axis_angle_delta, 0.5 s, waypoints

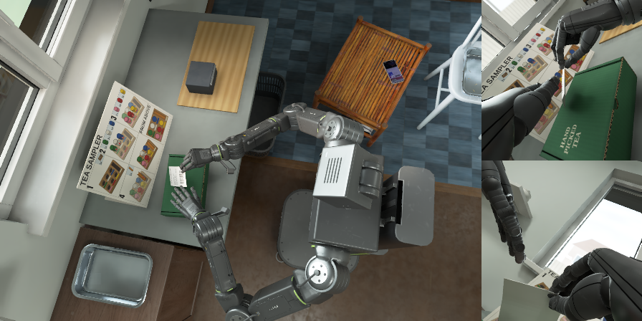R 597 -51 989, 75 43 -49, 43 25 87, 0, tips 14 37 104, 21 45 105, 7 45 105, -9 36 47, -18 35 43. L 532 72 968, 18 -7 -98, -80 57 -19, 25, tips 46 -87 62, 22 -120 82, 4 -129 86, -15 -122 82, -34 -104 71. Base. Camera 222 199 2095, 15 -27 -95, -98 -19 -10

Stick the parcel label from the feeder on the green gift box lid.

right position: -1.4 -0.5 -5.9; rotation: -0.31 0.45 -0.84 0.2; thumb: 0.6 1.6 -0.7; index: -0.3 -0.8 -0.3; middle: -0.3 -1.2 -0.7; ring: 0.0 0.0 0.0; little: 0.0 0.0 0.0
left position: 0.0 0.0 0.0; rotation: 0.91 -0.37 -0.21 0.1; gripper: 2.5; thumb: 0.0 0.0 0.0; index: 0.0 0.0 0.0; middle: 0.0 0.0 0.0; ring: 0.0 0.0 0.0; little: 0.0 0.1 0.1
base: 0.0 0.0 0.0
